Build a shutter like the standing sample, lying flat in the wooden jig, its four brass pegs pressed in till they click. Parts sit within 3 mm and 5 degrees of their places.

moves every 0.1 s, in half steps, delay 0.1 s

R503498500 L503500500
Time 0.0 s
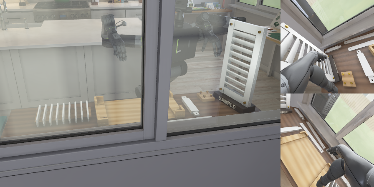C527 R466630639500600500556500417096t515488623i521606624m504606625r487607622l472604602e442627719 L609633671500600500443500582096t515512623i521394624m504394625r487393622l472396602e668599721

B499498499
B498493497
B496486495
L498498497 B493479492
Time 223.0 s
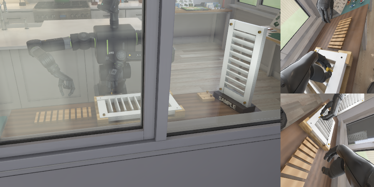C527 R389677603502591458600500506023t515528625i524565625m506566626r490540566l478539559e323632683 L449689643500600501545499589009t515465625i523441625m506441625r490457556l478458551e542639675

L410506487
L443518492
L476528499
L498520501
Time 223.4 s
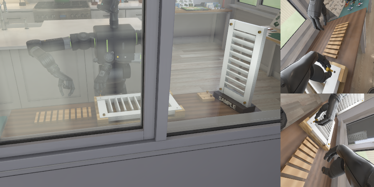C527 R389677603502591458600500506023t515528625i524565625m506566626r490540566l478539559e323632683 L432692641500600501545499589008t515465625i523441625m506441625r490457556l478458551e524641669

hold
hold
hold
hold
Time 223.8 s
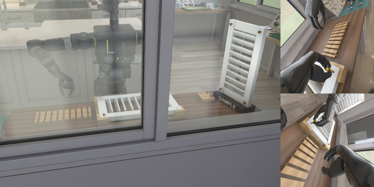C527 R389677603502591458600500506023t515528625i524565625m506566626r490540566l478539559e323632683 L433693641500600500545500589008t515465625i523441625m506441625r490457556l478458551e524643669

hold
L502498503t500491497i500504499m500505498
L504498505
hold
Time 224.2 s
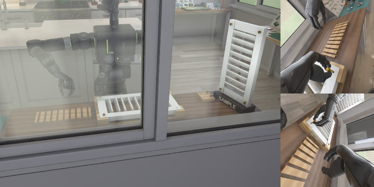C527 R389677603502591458600500506023t515528625i524565625m506566626r490540566l478539559e323632683 L433693641500600500545500589008t514465624i524441625m506441625r490457556l478458551e524643669

hold
hold
L502500503497500500500
L502504506494500499500
L502508506493500501500
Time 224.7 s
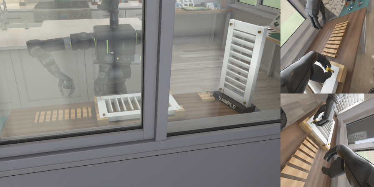C527 R389677603502591458600500506023t515528625i524565625m506566626r490540566l478539559e323632683 L433694641500600499545501589008t514465624i524441625m506441625r490457556l478458551e524643669

L502508503
L501508502
L501508502
L501508502
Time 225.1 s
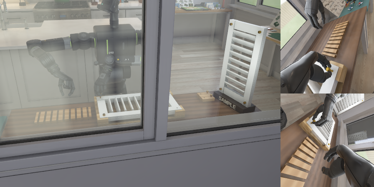C527 R389677603502591458600500506023t515528625i524565625m506566626r490540566l478539559e323632683 L433696642500600496545504589008t514465624i524441625m506441625r490457556l478458551e524644669

L501508502
L501506502
hold
hold
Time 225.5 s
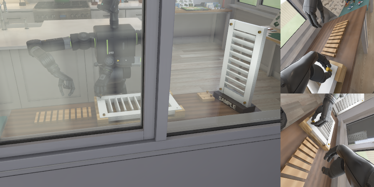C527 R389677603502591458600500506023t515528625i524565625m506566626r490540566l478539559e323632683 L433697642500600496545504589008t514464624i524441625m506441625r490457556l478458551e524646670

Lt501493498i499503499m500504498
Lt500498500i500501500m500501500
Lt500501500i500499500m500499500
Lt500501500i500499500m500499500
Lt500502500i500498500m500498500
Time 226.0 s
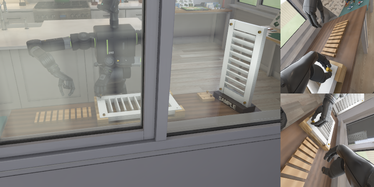C527 R389677603502591458600500506023t515528625i524565625m506566626r490540566l478539559e323632683 L433698642500600496545504589011t514466625i524440625m506440625r490457556l478458551e524646670

L501498502t500502500i500497500m500497500
Lt500505500i500495500m500495500r500501501l500501501
Li500497500r500500503l500501504
Lt501503500i500498500r500501504l500501503
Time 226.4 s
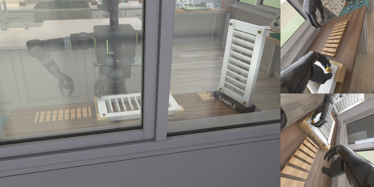C527 R389677603502591458600500506023t515528625i524565625m506566626r490540566l478539559e323632683 L433698642500600496545503589019t514470625i524436625m507436625r490458557l478459552e524646670

Lr500503505l501501505
Lr500503504l501501504
Lr500502503l501501504
L501492502r500500502
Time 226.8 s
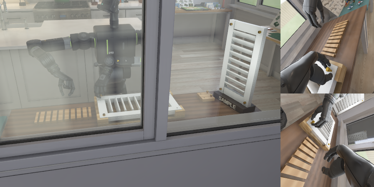C527 R389677603502591458600500506023t515528625i524565625m506566626r490540566l478539559e323632683 L433698642500600496545504589021t515471625i524435625m507435625r490461563l478461558e524646670

L501476502504500499500r500500502e496480495
L500462497507500499500e495470494
L494470479506500501500r500499501e487478493
L485488466r500499501
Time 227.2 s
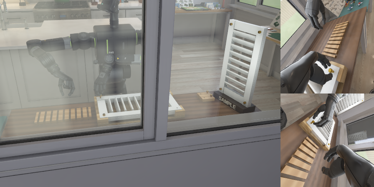C527 R389677603502591458600500506023t515528625i524565625m506566626r490540566l478539559e323632683 L433693641500600499545501589022t515472625i524435625m507435625r490461565l479461559e524642669

L489506473
L495516491
L504520502
L507524505
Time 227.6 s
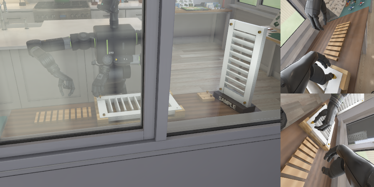C527 R389677603502591458600500506023t515528625i524565625m506566626r490540566l478539559e323632683 L430695636500600500545500589021t515471624i524435625m507435625r490460566l479461559e521643668

L508524507
L508528507t499502500
L507530505
L507528505
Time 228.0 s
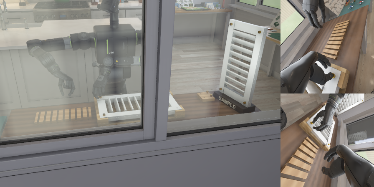C527 R389677603502591458600500506023t515528625i524565625m506566626r490540566l478539559e323632683 L431697637499600500545500589020t515470624i524435625m507435625r490460566l479461559e522644669

L507526505t499503501
Lt499504502
Lt499506502
hold
L506522501t500508502i500499500
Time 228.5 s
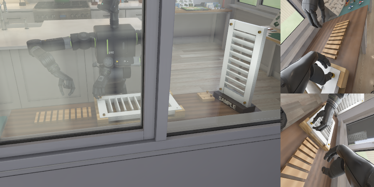C527 R389677604502591458600500506023t515528625i524565625m506566626r490540566l478539559e323632683 L431697637499600500545500589018t515468623i524435625m507435625r490460566l479461559e522645669

L507506502t500508503
L511488504t500509503
L532468508497496500500e525476503
L558456512498492501500t500502500e549470510
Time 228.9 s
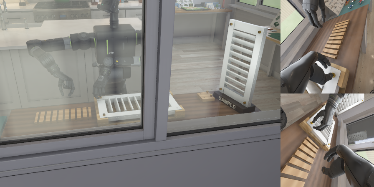C527 R389677603502591458600500506023t515528625i524565625m506566626r490540566l478539559e323632683 L432697637500600501545499589024t515474625i524434625m507435625r490460566l479461559e523644669

L585468517500488500500t500497499e572480519
L600488520500488500500t500496499e583492531
L610498520500486500500t500497499e589496541
L610500520500486500500e587496548
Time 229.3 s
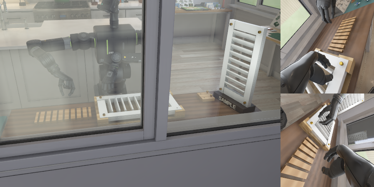C527 R389677603502591458600500506023t515528625i524565625m506566626r490540566l478539559e323632683 L448691640500600500538500593025t515474625i524434625m507435625r490460566l479461559e537640673

L607502519500486500500e584498554
L607500519502486499500e581496560
L607498519502486499500e579494567
L607500522500486500500e575492575
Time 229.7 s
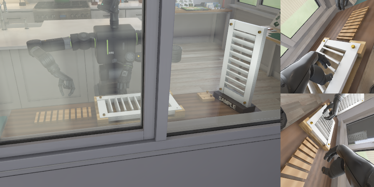C527 R389677603502591458600500506023t515528625i524565625m506566626r490540566l478539559e323632683 L471691643499600500528500596023t515473625i524434625m507435625r490460566l479461559e557640685

L609500521500486500500e573490582
L607498519500486500500e563490585
L607500519502486499500e558490589
L610500520502486499500e553486596
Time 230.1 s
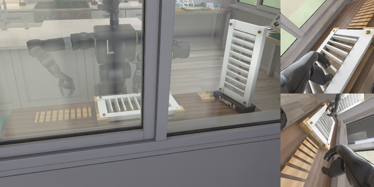C527 R389677603502591458600500506023t515528625i524565625m506566626r490540566l478539559e323632683 L494691647499600500518501598023t515473625i524434625m507435625r490460566l479461559e573638702

L609500521500486500500
L607500519500486500500
L610502520500484500500
L610500520500484500500
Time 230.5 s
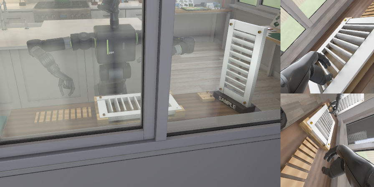C527 R389677603502591458600500506023t515528625i524565625m506566626r490540566l478539559e323632683 L517691651499600500507500600023t515473625i524434625m507435625r490460566l479461559e583636723

L607500519500486500500
L607500519502486499500
L609500518502486499500
L609500518500486500500
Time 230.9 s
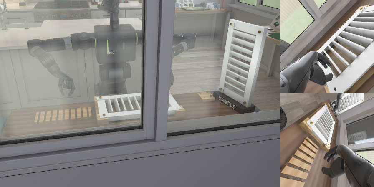C527 R389677603502591458600500506023t515528625i524565625m506566626r490540566l478539559e323632683 L543692655500600500495500600023t515473625i524434625m507435625r490460566l479461559e587633747

L607500519500486500500
L607500519500486500500
L609500518500486500500
L609502518500484500500
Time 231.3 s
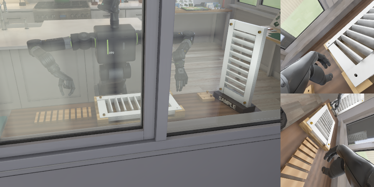C527 R389677603502591458600500506023t515528625i524565625m506566626r490540566l478539559e323632683 L564692658499600500486500599023t515473625i524434625m507435625r490460566l479461559e586632756

L606500518499484498500
L606500518499486498500
L606500518500486500500
L607500519502486499500
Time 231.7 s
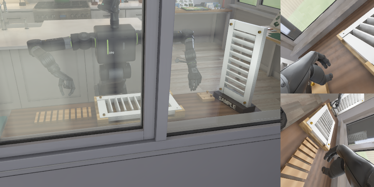C527 R390677603502591458600500506023t515528625i524565625m506566626r490540566l478539559e323632683 L587692662499600500475500597023t515473625i524434625m507435625r490460566l479461559e585631763

L606500518502486499500
L603504517500486500500
L591520515499488498500
L574536513499490498500
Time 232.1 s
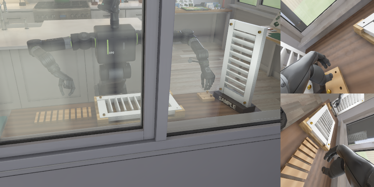C527 R390677603502591458600500506023t515528625i524565625m506566626r490540566l478539559e323632683 L610693666499600500465499594023t515473625i524434625m507435625r490460566l479461559e585631763

L543542506
L517536502
L502522499
L498506501
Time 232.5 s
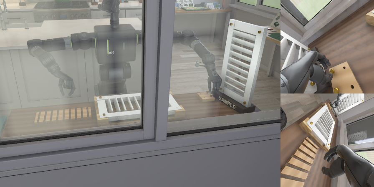C527 R390677603502591458600500506023t515528625i524565625m506566626r490540566l478539559e323632683 L621702667499600500461500592023t515473625i524434625m507435625r490460566l479461559e586632760

L498498501500498500500
hold
hold
hold
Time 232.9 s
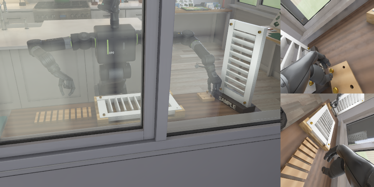C527 R390677603502591458600500506023t515528625i524565625m506566626r490540566l478539559e323632683 L621702667499600500460500592023t515473625i524434625m507435625r490460566l479461559e586632760

hold
L499500498
L496500498
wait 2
L500498500
hold
L500506500t500495500i500504500m500505500
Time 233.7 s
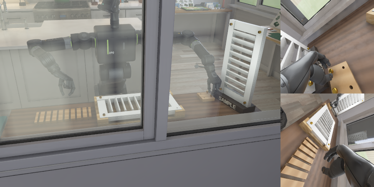C527 R390677603502591458600500506023t515528625i524565625m506566626r490540566l478539559e323632683 L620702667499600500460500592023t515473625i524434625m507435625r490460566l479461559e586632760

L500520500
L500530500t500495500i500504500m500505500
L500526500t500495500i500505500m500506500
L500516500t500495500
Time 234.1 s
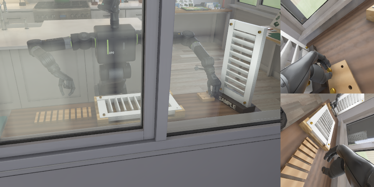C527 R390677603502591458600500506023t515528625i524565625m506566626r490540566l478539559e323632683 L620706667499600500461500592013t515467625i524438625m507440626r490460566l479461559e586633759

L500506500t500500499i499505500m500500499
Lt500496498i499500499m500502498
Lt501491497i499502499m499504498r500499498l500500498
Lt501492498i500501499r500500497l501500497
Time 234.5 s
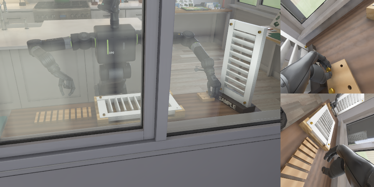C527 R390677603502591458600500506023t515528625i524565625m506566626r490540566l478539559e323632683 L620708667499600500460500592010t515466624i524441625m507442625r490460566l479461559e586634758

Lr500500497
Lt500493498i499503499r500500497l501499497
L500496500t500494499r500500497
L500486500r500500497l500500498
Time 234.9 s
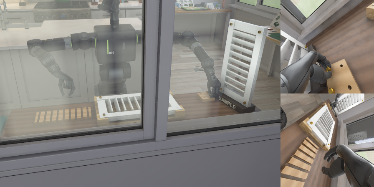C527 R390677603502591458600500506023t515528625i524565625m506566626r490540566l478539559e323632683 L620708667499600500460500592009t515465624i523441625m506442625r490460561l479460555e586634758

L500470500r500499497l500500498
L498450497500502500500
L491434492502504499500
L471438477500510500500r500499499l500499499
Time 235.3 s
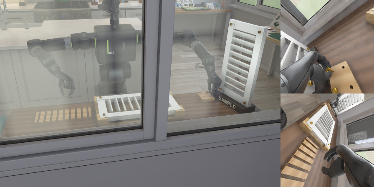C527 R390677603502591458600500506023t515528625i524565625m506566626r490540566l478539559e323632683 L620698666500600500462500592009t515465624i523441625m506442625r490459558l479460553e586632760

L443460454500520500500
L422480434500530500500
L417490428500532500500
L417494428500532500500
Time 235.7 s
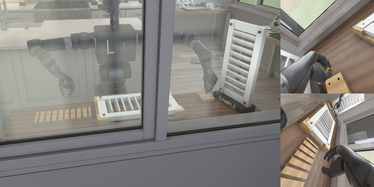C527 R390677603502591458600500506023t515528625i524565625m506566626r490540566l478539559e323632683 L607693656500600500477500597009t515465624i523441625m506442625r490458558l478459552e586633756

L416494426500534500500
L417494431500532500500e500506436
L417494431498532501500e497504436
L418494430498532501500t499494498m501503499e494508431
